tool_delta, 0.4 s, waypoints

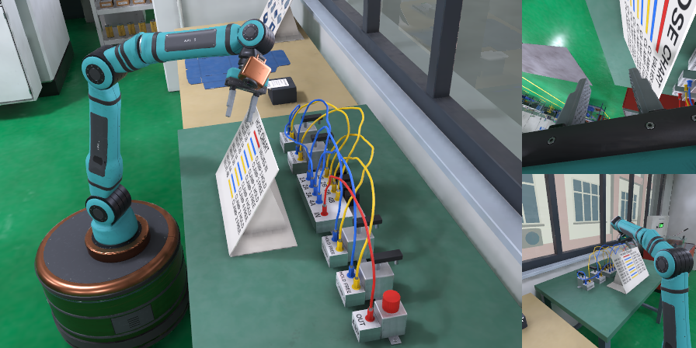R -106 681 1325, -27 79 -55, 90 41 14, 50. Base. Camera 1001, -4 55 83, 100 7 0

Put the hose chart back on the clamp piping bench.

R514409525508499495500 B500500500
